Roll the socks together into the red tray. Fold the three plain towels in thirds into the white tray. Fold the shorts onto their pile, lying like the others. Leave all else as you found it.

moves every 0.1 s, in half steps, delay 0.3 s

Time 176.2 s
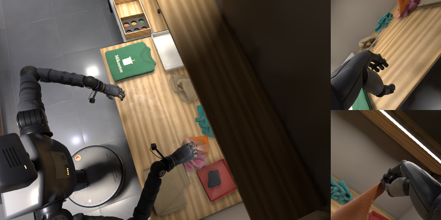C571 R556748284555577532566436539000t517548622i522559627m503553625r488549622l472555608e486758188 L445801367508600499400508504050t515486624i521421625m504421625r487421622l472419610e338746377

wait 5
R500492500e500492500 L500492500e500492500
R500478500e500480500 L500480500e500480500
R499464498e500466500 L500464500e500466500
R499452498e501456502 L499452498e498456501
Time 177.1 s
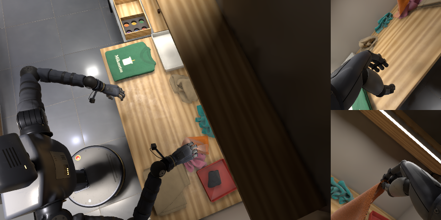C571 R556748284555577532566436539000t517548622i522559627m503553625r488549622l472555608e486758188 L445801367508600499400508504050t515486624i521421625m504421625r487421622l472419610e338746377

R499446498e503452500 L499446498e500450503
R500452500e501456502 L499452498e500454503
R500460500e500460500 L500460500e500460500
R500460500e500460500 L500460500e500460500
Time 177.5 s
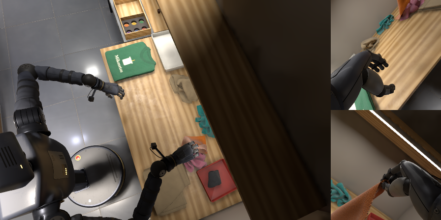C571 R556743284555577532566436539000t517548622i522559627m503553625r488549622l472555608e486752189 L445795368508600499400508504050t515486624i521421625m504421625r487421622l472419610e338739377

R500460500e500460500 L500460500e500460500
R499460498e500460500 L500462500e500460500
R497460500e500460500 L500460500e500460500
R500462500e500460500 L500460500e500462500
